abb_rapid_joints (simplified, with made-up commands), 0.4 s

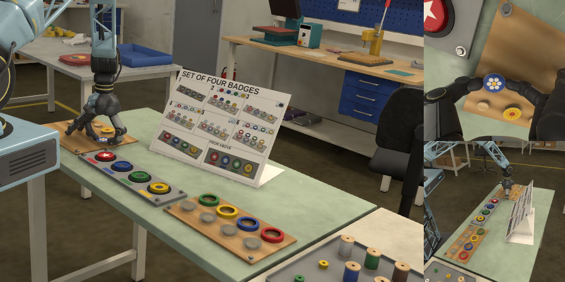R joints -10 57 16 90 -23 37 -56, 745 263 4, 0 0 -100, -6 100 0, 42, tips 0 -34 158, 30 125 157, 0 31 160, -30 124 157. Torso joints 606. Camera -482 -787 615, 83 43 -34, 49 -87 9
MoveAbsJ [-9.8,56.9,16.3,89.7,-22.6,36.8,-55.9], v10, fine, tool0;
g_MoveTo 41.6;
Set_thumb [0.0,-33.9,157.6];
Set_index [30.3,124.7,156.8];
Set_middle [0.0,31.0,160.2];
Set_ring [-30.3,124.3,156.9];
Set_torso [606.4];

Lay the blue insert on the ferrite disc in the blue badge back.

MoveAbsJ [-9.7,56.4,16.4,89.8,-22.5,37.2,-56.0], v20, fine, tool0;
g_MoveTo 39.3;
Set_thumb [0.0,-32.0,157.5];
Set_index [30.3,119.4,161.1];
Set_middle [0.0,30.6,160.0];
Set_ring [-30.3,119.1,161.1];
